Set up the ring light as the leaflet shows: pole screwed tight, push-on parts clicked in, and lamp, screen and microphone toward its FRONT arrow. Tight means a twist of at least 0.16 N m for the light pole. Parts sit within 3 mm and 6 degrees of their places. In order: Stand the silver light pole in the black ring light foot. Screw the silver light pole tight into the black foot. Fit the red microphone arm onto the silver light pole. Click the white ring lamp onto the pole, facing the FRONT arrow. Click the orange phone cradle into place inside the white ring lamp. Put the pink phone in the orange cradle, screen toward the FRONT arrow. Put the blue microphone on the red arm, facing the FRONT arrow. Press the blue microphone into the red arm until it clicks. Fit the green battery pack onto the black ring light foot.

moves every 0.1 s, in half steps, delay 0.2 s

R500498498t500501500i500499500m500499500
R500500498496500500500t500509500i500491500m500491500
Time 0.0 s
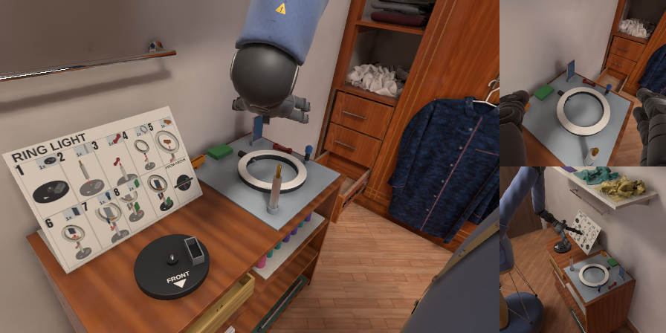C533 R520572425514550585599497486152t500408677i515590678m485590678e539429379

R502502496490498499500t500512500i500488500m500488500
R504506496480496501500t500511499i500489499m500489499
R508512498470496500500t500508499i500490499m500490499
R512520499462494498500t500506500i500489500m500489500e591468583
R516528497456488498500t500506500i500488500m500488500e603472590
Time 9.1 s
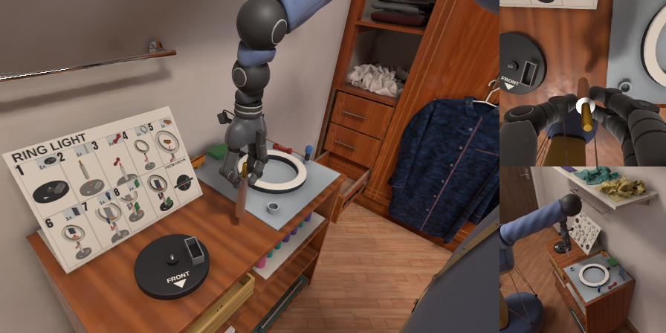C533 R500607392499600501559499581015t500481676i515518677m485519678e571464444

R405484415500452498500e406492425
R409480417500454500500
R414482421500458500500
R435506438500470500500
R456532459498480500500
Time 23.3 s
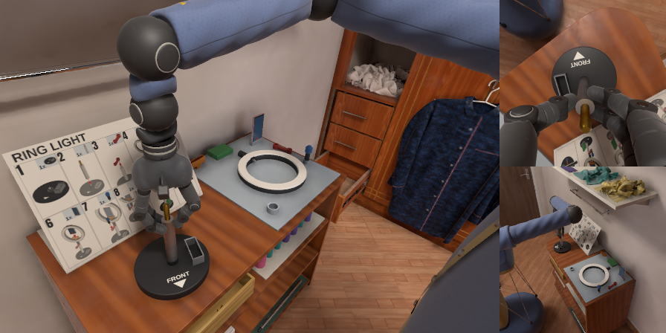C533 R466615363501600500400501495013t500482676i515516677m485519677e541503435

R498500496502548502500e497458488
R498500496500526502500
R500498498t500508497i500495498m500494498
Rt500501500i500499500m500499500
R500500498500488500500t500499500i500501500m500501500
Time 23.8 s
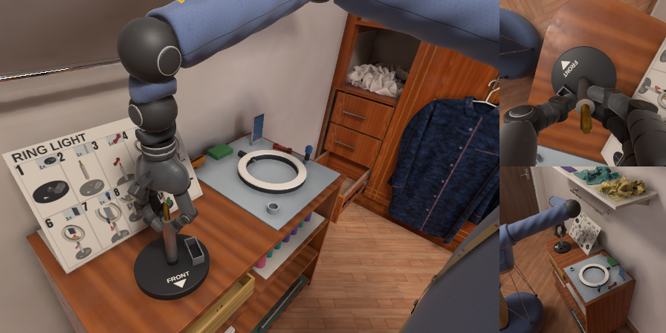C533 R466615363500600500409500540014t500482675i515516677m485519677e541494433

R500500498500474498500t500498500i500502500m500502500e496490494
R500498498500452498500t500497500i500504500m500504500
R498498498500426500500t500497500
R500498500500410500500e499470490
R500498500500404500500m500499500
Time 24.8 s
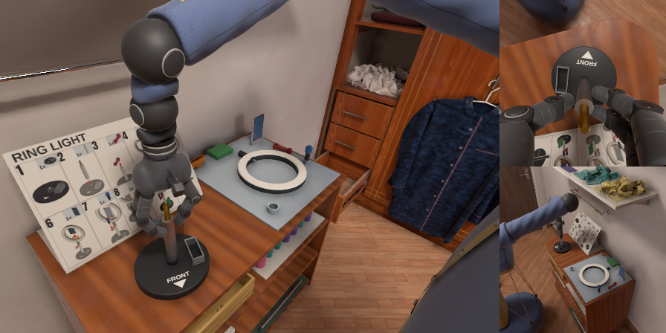C533 R466615364500600500427500432026t500475676i515523677m485524678e539481427

R498498500500402500500
R498498498500400498500e493464476
R498498498500398498500
R496496496500398500500e494462472
R498498496498398500500
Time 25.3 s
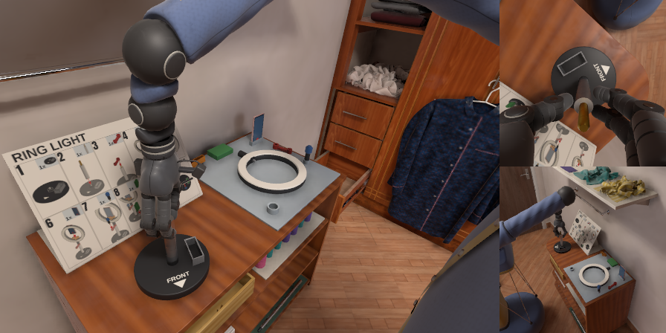C533 R465615364501600500511500401028t500474677i515525678m485524678e538471421

R498498498498398500500e492464467
R498498496500398500500
R498496494500398500500
R500498494500398500500e492466463
R500498496500400500500
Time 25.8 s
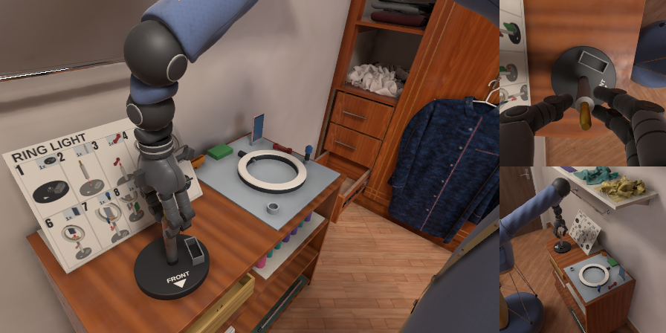C533 R465615363501600500588500452028t500474677i515525678m485524678e536460412

R498496496500400500500e490466459
R500498496500398498500
R500498498500398498500e490468457
R502498496498396500500
R502496496498394500500e493470454
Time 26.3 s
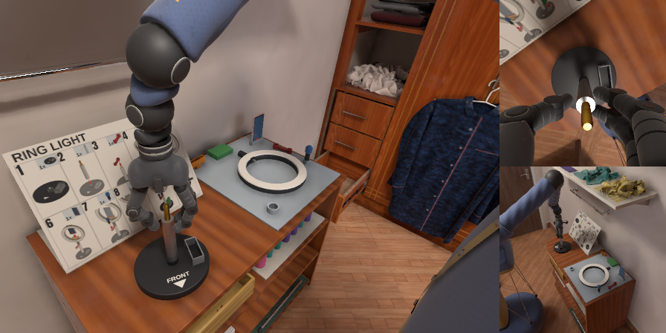C533 R465615363501600501594499534028t500474677i515525678m485524678e534452402

R502496496500394500500
R502496496500394500500
R504498498500394498500e489476447
R504498500500394498500
R502498498498402500500e495492476
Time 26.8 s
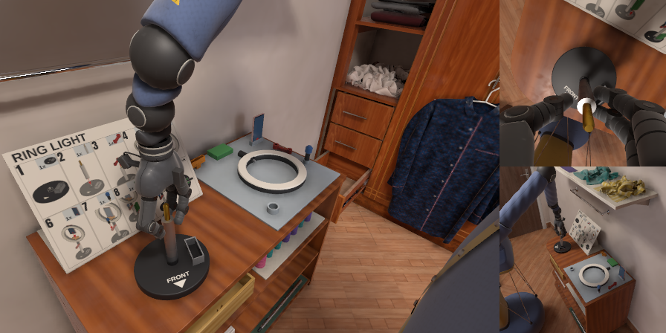C533 R465615362500600500513500599028t500474677i515525678m485524678e532441386

R502498498498410500500e498500494
R502498500500422500500e498504502
R502498500500434500500e501512522
R502498500500454500500e504518536
R502498498500478500500e502518532
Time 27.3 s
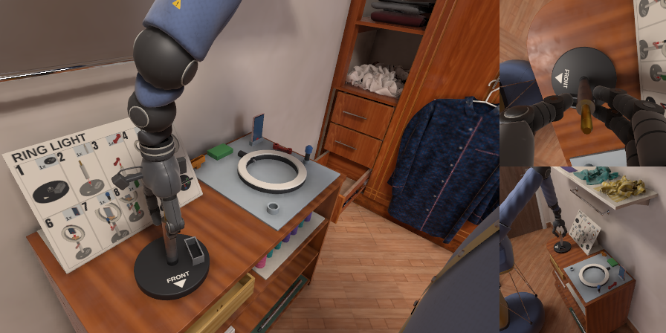C533 R466615362501600500435500576028t500474677i515525678m485524678e532440383

R500498498500492500500
Re499510512
hold
R502498498
hold
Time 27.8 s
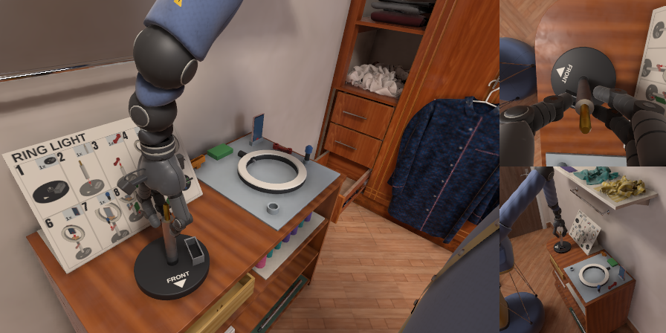C533 R466615362500600500423500564028t500474677i515525678m485524678e533442388

hold
R500498498500502500500t500505500i500495500m500497501e499510512
R500498498500508500500i500494500m500496501e500520528
R500498498500520500500t500506500i500494500m500495500e505536554
R500498498500536500500t500506500i500494500m500494500e510550575
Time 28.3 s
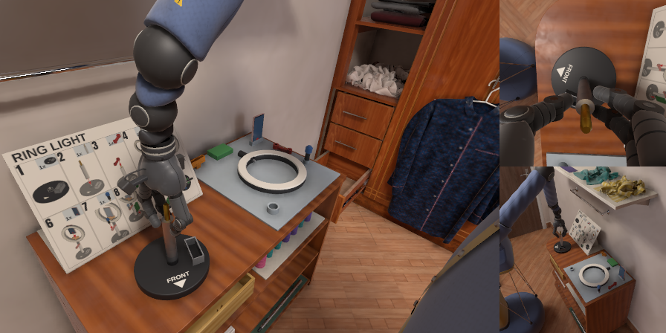C533 R466615362500600500424500565024t500477677i515522678m485523678e533443390

R500500498502564500500t500503499i500498499m500496499
R500498498502590500500t500507497i500495498m500493497
R498498496502600500500t500512494i500492496m500489495
R498498496500600500500t500517492i500489495m500486494
R498498496500602500500m500487495
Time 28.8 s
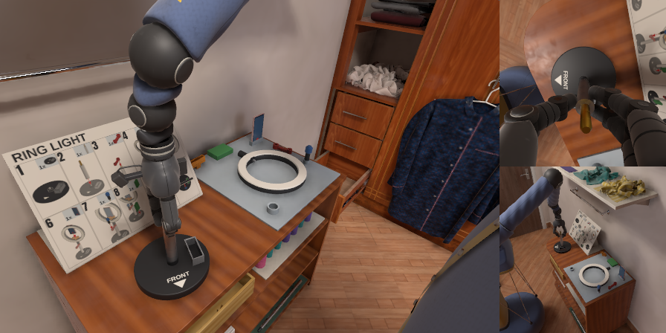C533 R466615363501600500471500596015t500481677i515517678m485520678e535454406

R498496498502602500500t500515494i500489496
R500496498502602500500
R500498496502602502500e504542534
R500498496500602502500
R500496496500600500500
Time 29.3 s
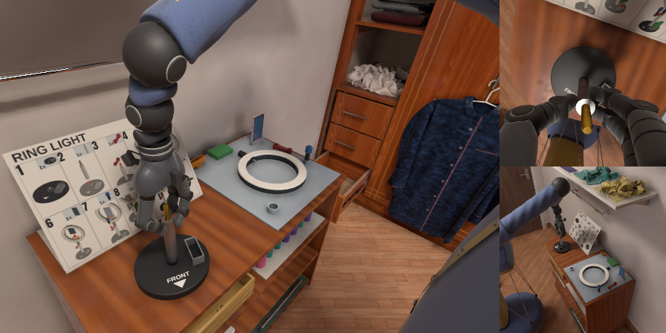C533 R465615363501600500561499579014t500482676i515517677m485519678e537466416

R500498496500600500500e503540524
R500498496502602500500
R502498496502602500500
R502498496500602500500
R502498494500598502500e505540522
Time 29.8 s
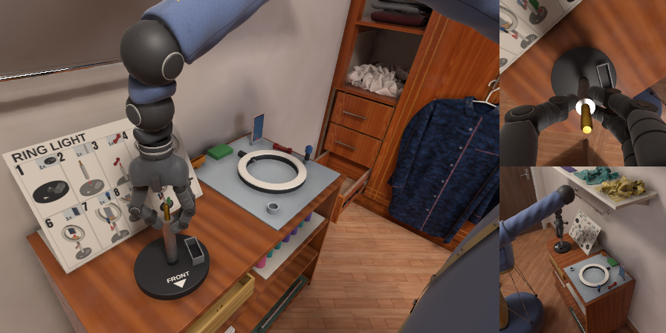C533 R465615364501600500600499496014t500482676i515517677m485519678e538476424

R500498494502592500500e500518508
R500498494502588500500e498514504
R500498494500590500500
R500498494500594502500e503536516
R500498494500596500500
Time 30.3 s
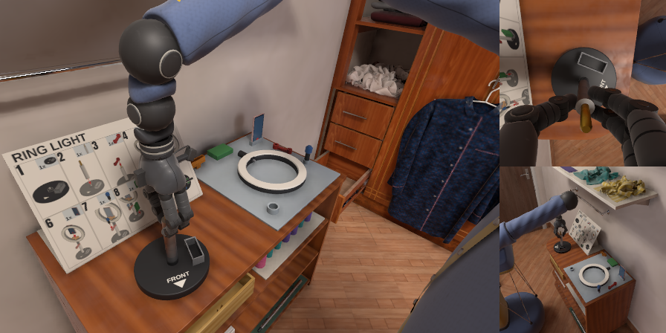C533 R465615364501600500560500420014t500481676i515516677m485519677e540484428

R500498492500596500500
R500498492502596500500e501536512
R500498492502596502500e501530510
R500498492502596502500e501532510
R498498494500598500500e501534510
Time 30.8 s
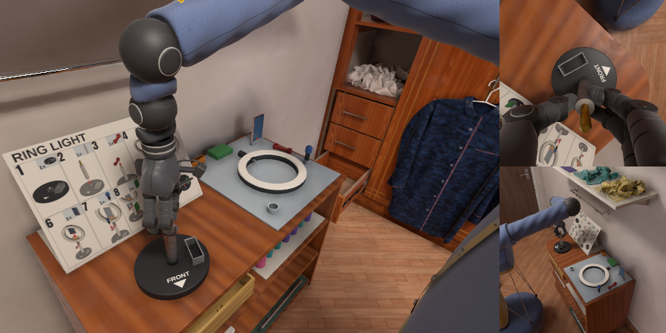C533 R466616364501600500475500403014t500481676i515516677m485518677e541493432

R498498494500598500500
R498498492500596502500
R498498492502596502500e500532506
R498498494502596500500e498530504
R498498494500596500500
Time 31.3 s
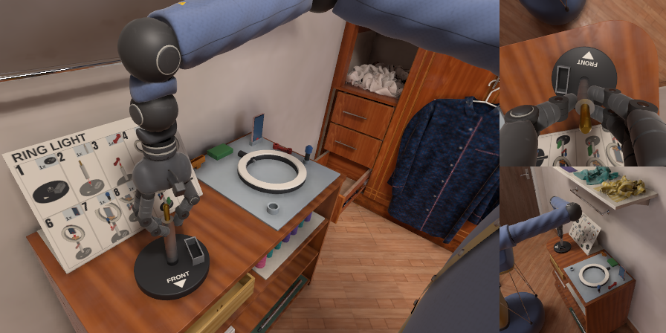C533 R466616364500600500408500460013t500481676i515516677m485519677e541502435

R498498494500586500500e500502500
R498498494502568500500e496464492
R498498494502544500500e495454488
R498498496500522500500i500491496m500489496e498464492
Rt500507497i500496498m500495498e500472494
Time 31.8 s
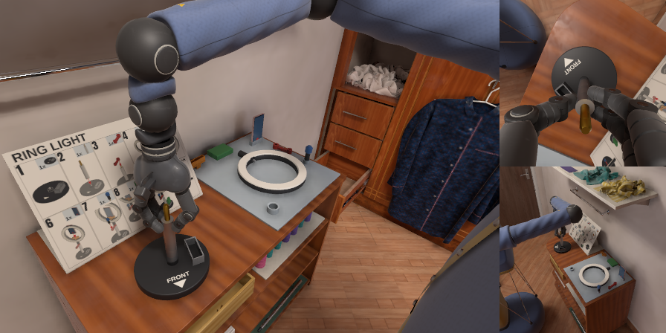C533 R466616363501600500406501534013t500482676i515516677m485519678e540499433

R500498498500498500500t500499500i500501500m500501500e498474492
R500498496500486500500t500498500i500501500m500501500e497460486
R500498498500470500500t500497500i500502500m500503500
R500496498500446500500t500497500i500504500m500503500e499472490
R500498500500422500500t500497500m500503500
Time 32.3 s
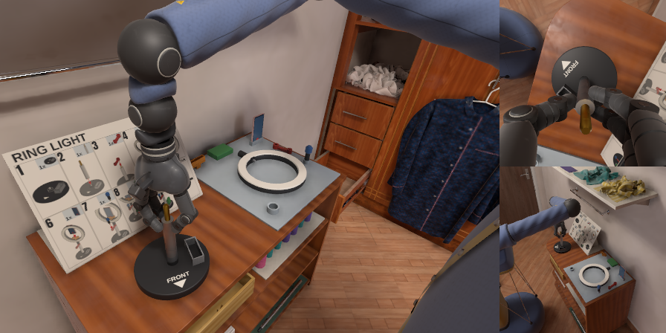C533 R466616363501600500406501533018t500479676i515518677m485521678e540489430

R500496500500410500500e499468488
R500498500500410500500t500498500i500503500m500501500
R498496500498412500500t500498500i500503501
R500500500498410498500
R498498500500406498500
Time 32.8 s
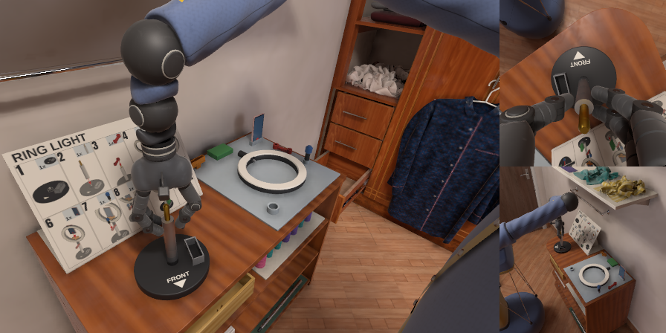C533 R466615363500600500408500460025t500475676i515522677m485524678e540481427

R498498500500402500500
R498498498500400500500
R498496498500400500500e495466478
R498498498500398500500
R498498498500398500500e492464471
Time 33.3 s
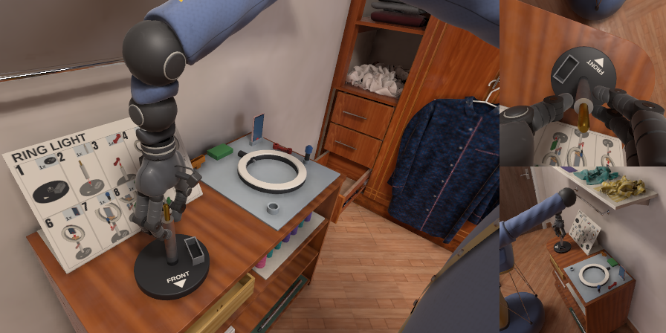C533 R466616364501600500474500403027t500474676i515524678m485524678e538473422

R498498496500398498500
R496496496500398498500e492464467
R498498496498398500500
R498496498498400500500e494464468
R500498498500400500500
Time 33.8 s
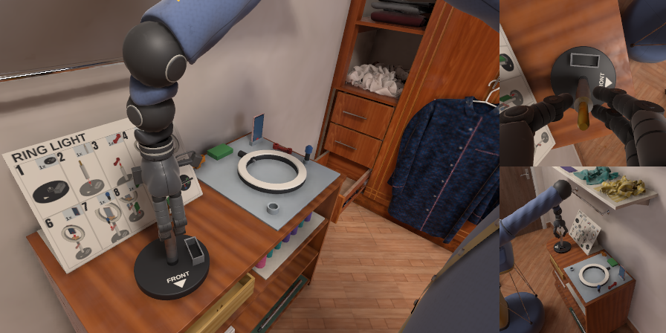C533 R465616363501600500564500423027t500474676i515524678m485524678e537463414

R498498494500398500500e488464457
R498498494500398500500
R500496496500398500500
R502496498500398500500e492468458
R500498496498398500500
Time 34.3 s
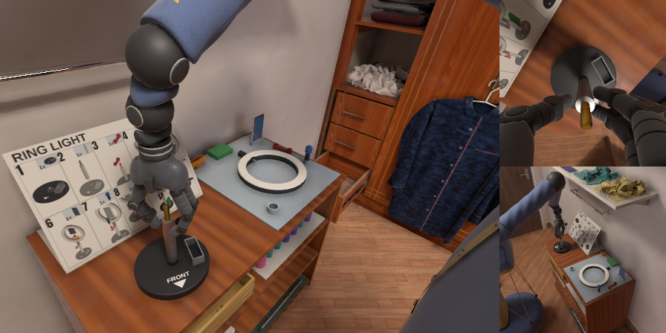C533 R465616363501600501600499508027t500474676i515524678m485524678e535453403

R500498494498396498500e489470451
R502498496500394500500
R502496496500394500500
R504498498500396500500e491476447
R504498498500402500500
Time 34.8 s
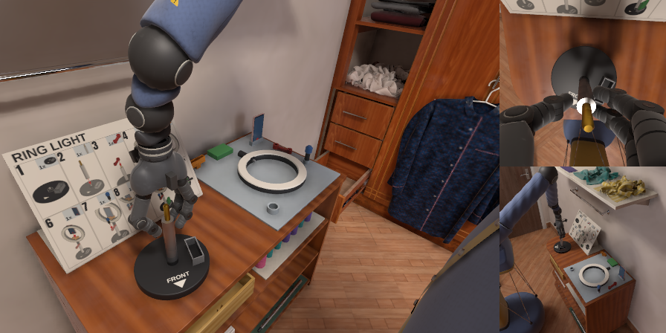C533 R465616362500600500549499587027t500474676i515524678m485524678e532443389

R502498498500410498500e494488468
R502496500500414498500e497496488
R502498498498416500500e500504506
R502498500498418500500e498502502
R502498500500428500500e499508512
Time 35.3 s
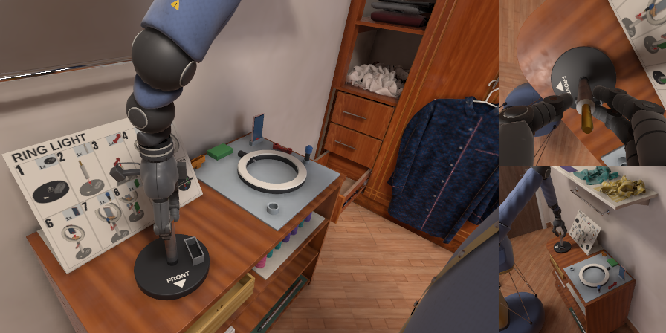C533 R466616362501600501472500596027t500474676i515524678m485524678e531440381

R502498498500442500500e502516530
R502498498500466500500e504520536
R500498498500486500500e502516528
hold
hold
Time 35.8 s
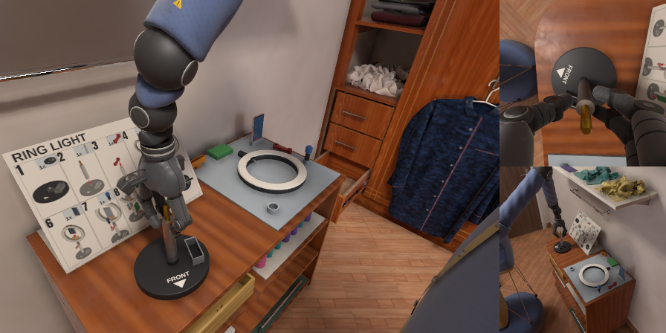C533 R466616362500600500423500564027t500474676i515524678m485524678e532442387

hold
R502498498500502500500t500505500i500495500m500496500e499512514
R502498498500506500500e502520530
R500500498500520500500i500495500m500496500e505536556
R500498498502538500500t500505500i500495500m500501500e508552575
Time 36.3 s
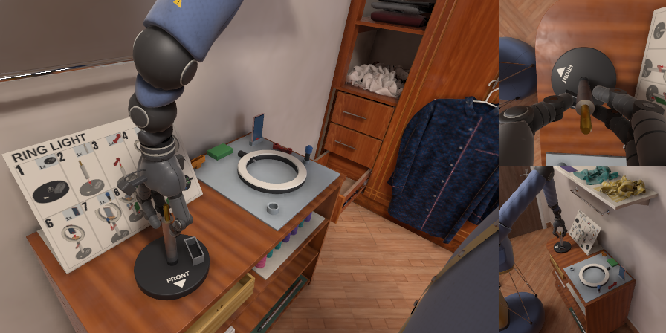C533 R466615362500600500424501565023t500477676i515522678m485523678e533443390

R500498498502564500500i500495500m500501500
R500498498500588500500t500502499i500498499m500496499
R498498496500600500500t500508496i500494497m500491497
R498500498502602500500t500515493i500489495m500486495
R500498498502602500500t500515494i500488495
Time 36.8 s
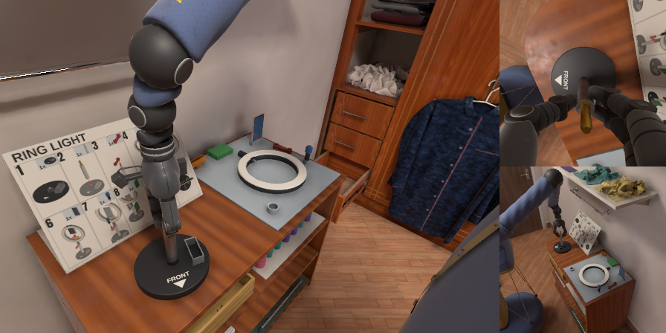C533 R465615362501600500470501595016t500480676i515517678m485522678e535455406

R500498498502602500500t500515494i500488495m500487496
R500498498500602500500e504540534
R502498496500600502500
R502498496502600500500
R502498496502602500500
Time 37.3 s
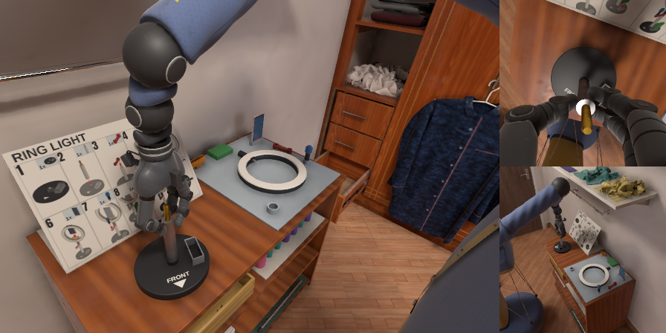C533 R465616363501600500560500580013t500482676i515516677m485520678e537465416

R502498496500602500500e503542526
R502498494500602500500
R502498494502602500500
R502498494502600500500
R502498494500598500500e503540520
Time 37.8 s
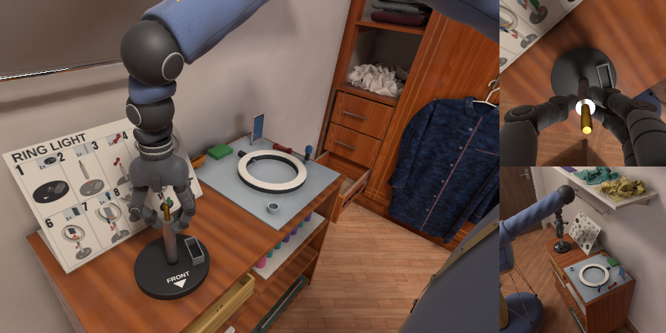C533 R465616364501600500600499497013t500482676i515516677m485519677e538476424

R500498494500592500500e501528512
R500498492502588500500e500516506
R500498492502590502500e500522508
R500498492500594502500e501530512
R500498492500596500500
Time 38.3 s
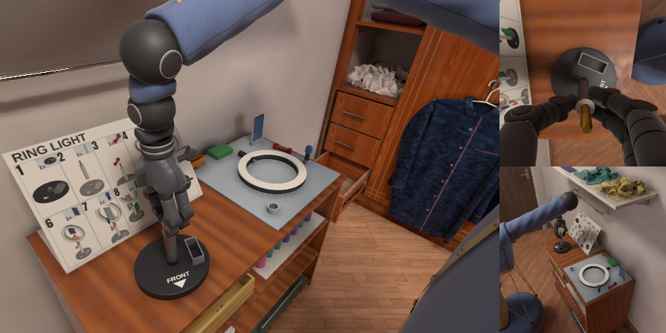C533 R465616364501600500561500421013t500482676i515516677m485519677e540483428

R498498492500596500500
R498498492500596500500
R498498492500596500500e501536512
R498498492502596500500e500530508
R498500492502596502500e500534508
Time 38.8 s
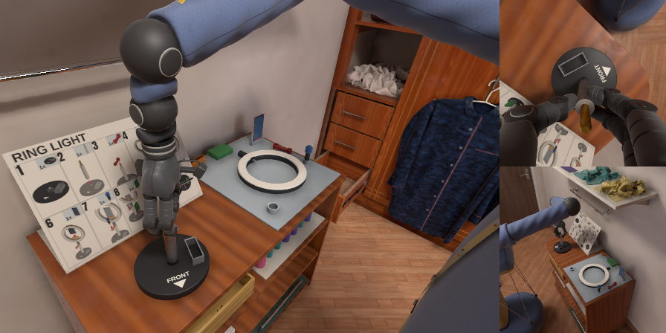C533 R466616364501600500476500403013t500482676i515515677m485519677e541493432

R498498494502598502500e501536510
R498498494500598500500
R498500494500596500500e500534506
R498500494502596502500
R498498494502596502500
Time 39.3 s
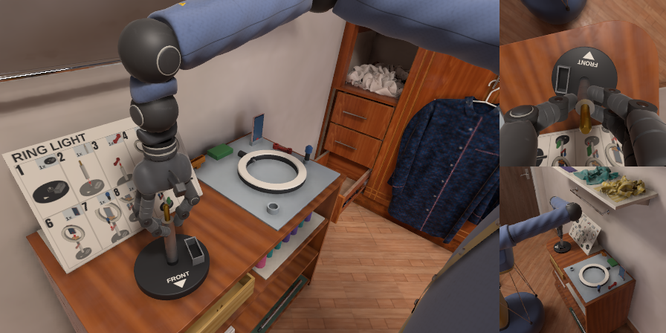C533 R466616363501600500409501459013t500482676i515515677m485519677e541502435

R498498494500586500500e498502498
R498498496500568500500e497462490
R498498496500544500500e495452486
R498498496500522500500i500490497m500489496e497466490
Rt500507497i500495498m500495498e498476494
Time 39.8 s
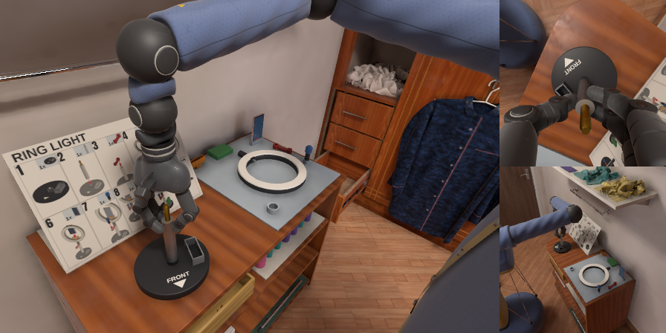C533 R466616363501600500406501533013t500482676i515515677m485519678e540498433

R500498498500498500500t500499500i500501500m500500501e498478494
R500498498500486500500t500498500i500501500m500501500e497460486
R500498498500470500500t500498500i500503500m500503500
R500498500500448500500t500497500i500504500m500504500e500472492
R500498500500424500500t500497500
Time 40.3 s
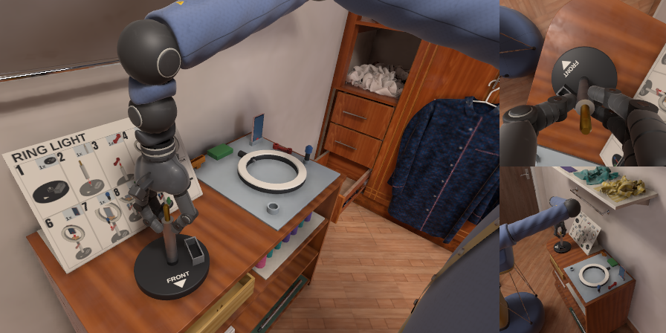C533 R466616363501600500405501532017t500479676i515517677m485521678e540490430

R500496500500406500500m500502500e497468486
R500500500500400500500t500498500i500503500m500500499e497464484
R498498500498404500500i500503500m500500499e500478492
R500498498498410498500t500498500i500503500m500500501
R500498500500412498500m500501501
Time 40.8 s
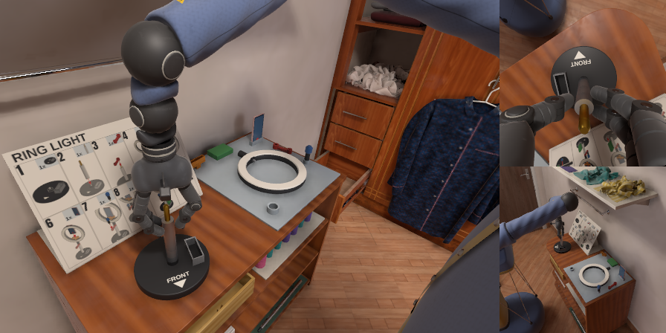C533 R466616363500600500410500456025t500476676i515522677m485524678e539481427

R498496500500408500500i500501501
R498498498500402500500
R496498498500398500500e493466476
R498498498500398500500
R498496498500400500500e494462472
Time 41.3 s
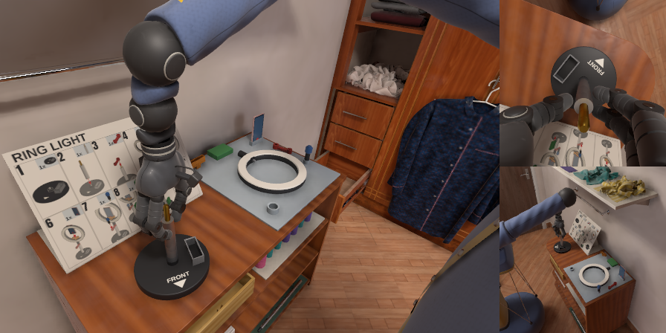C533 R466616364501600500476500403028t500474676i515524678m485525678e538473422

R498496498500400498500
R498498496500398498500e490464467
R498500496500398500500
R498496496498400500500e492464465
R498496496498400500500
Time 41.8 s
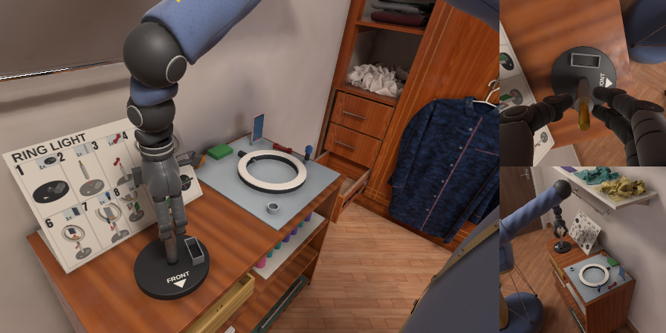C533 R465616364501600500558500419028t500474676i515524678m485525678e537465415

R498496496500398500500
R500498496500398500500e490468457
R500498494500398500500
R500496496500400500500
R502498496500400498500e489470453
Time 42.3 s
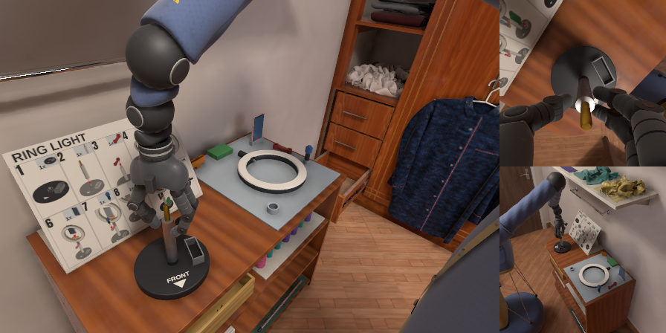C533 R465616363501600500600499509028t500474676i515524678m485525678e534452402

R502498498500404498500
R500498498500420500500e498498494
R500498498498442500500e504522532
R502498498498468500500e506526536
R502498498500488500500e503520526
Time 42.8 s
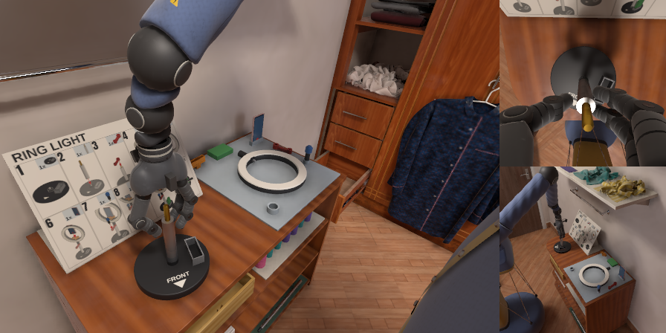C533 R465616362501600501560499580028t500474676i515524678m485525678e533449397

hold
hold
R500498496500500500500
hold
Rt500504501i500494500m500494500
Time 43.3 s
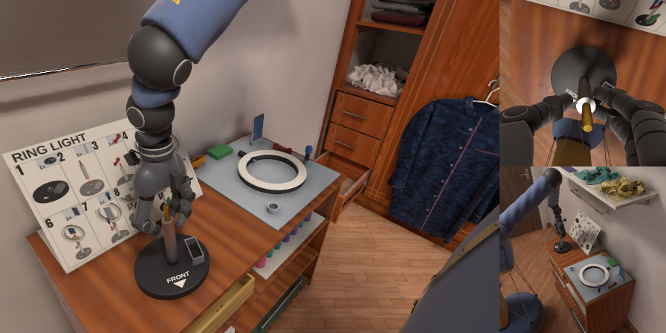C533 R465616362501600500552499586028t500474676i515524678m485525678e534451400

R500498500500502500500t500509501e501514514
R500498498500508500500t500504501i500494500m500494500e502526528
R500498498500522500500t500506500i500500499m500499500e504536538
R500498498502540500500t500504498i500495498m500496498
R500500498502568500500t500511495i500490496m500491496
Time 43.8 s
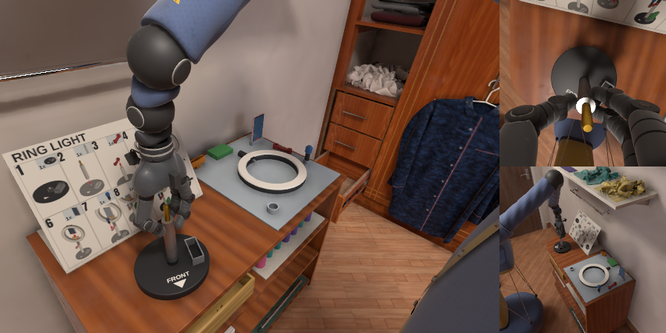C533 R465616363501600500555500583018t500480677i515520679m485520679e535453403

R498498498502592500500t500516493i500485495m500486495
R500498498500602502500t500516493
R500498500500604502500t500516493i500486495m500487495e506546538
R500498498500602500500m500487496
R502498498502600500500
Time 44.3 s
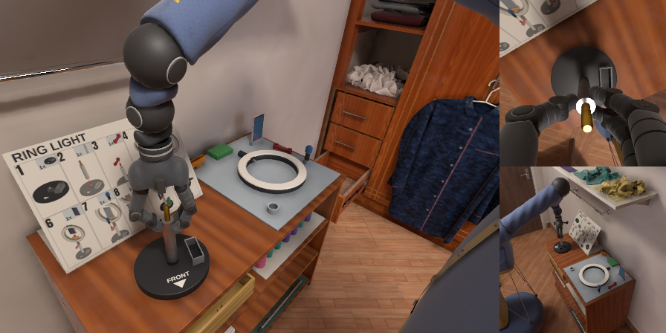C533 R465616363500600500599500514014t500482676i515518678m485518677e537465416

R502498498502600500500m500488496e504540528
R502498496500600500500
R502498496500600500500
R502498496502600500500e503540522
R502498496502598500500
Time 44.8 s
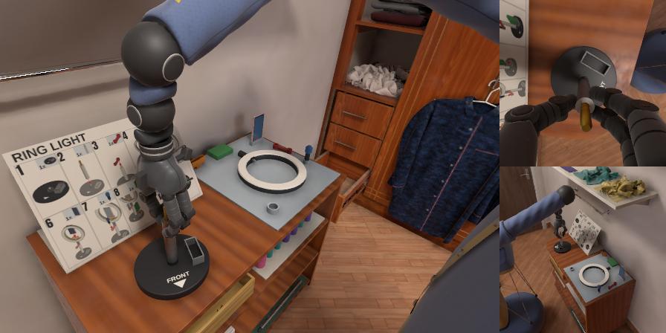C533 R465616364501600500570499428014t500481676i515518678m485517678e539476424

R502498496502598500500e503538520
R502498494500588500500e501518510
R502498494500572500500
R502498494502560500500e500516506
R502498494502558500500
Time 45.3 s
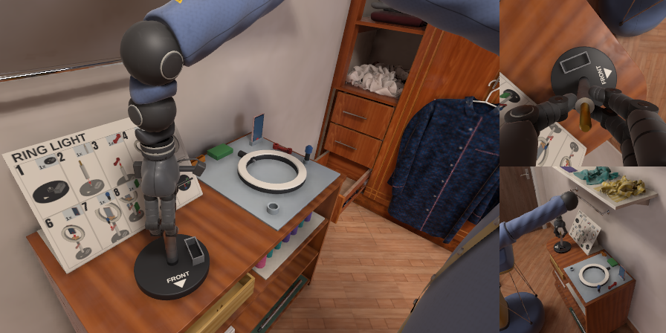C533 R465616364501600500500500400014t500481676i515517678m485517678e539482427

R502498494500558500500
R500498494500558500500e502520508
R500498494500558500500
R500498492502558500500
R500498492502558500500
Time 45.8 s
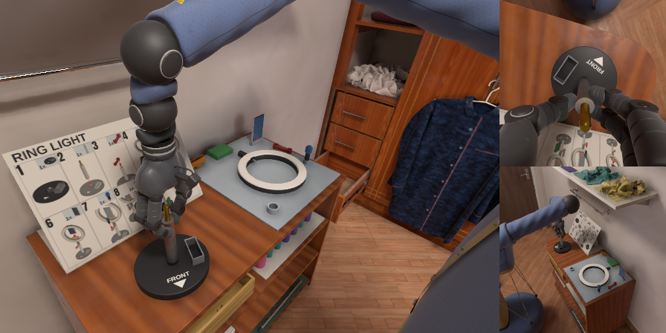C533 R466616364501600500443500418014t500481676i515517678m485517678e540488430

R500498494500558500500e500508502
R500498494500548502500i500490497
R500498498500486500500e500508502
hold
R498498498
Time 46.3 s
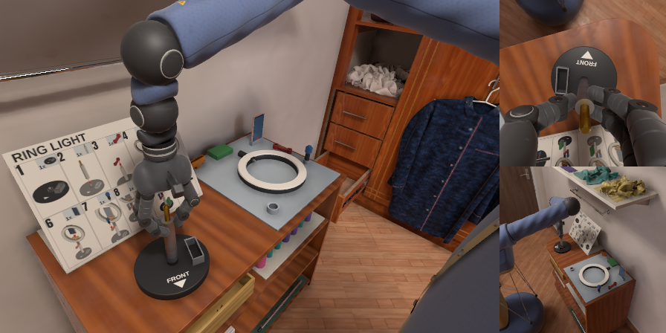C533 R466616364501600500420501441013t500481676i515516678m485518678e540490431

hold
hold
R500498496502508500500t500518492i500489496
R500498496502520500500t500519491i500488495m500488495e496490494
R498498496500524500500m500487495e495472486
R498498496500522500500
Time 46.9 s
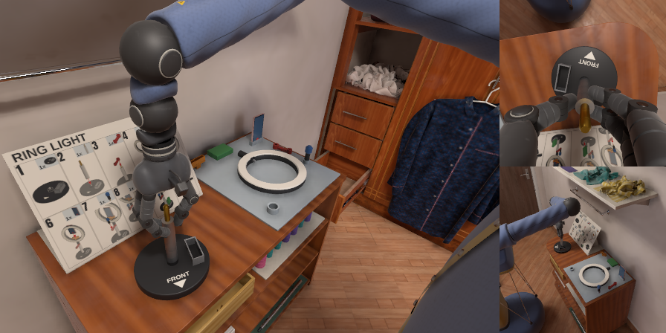C533 R466616364501600500418501442013t500481676i515516678m485518678e540490431

R498498498500514500500
Ri500490496
R498498498
hold
Rt500514494i500492497m500489496
Rt500505498i500497499m500496499
Rt500499500i500501500m500501500
Rt500498500i500502500m500502500
Rt500498500i500504500m500503500
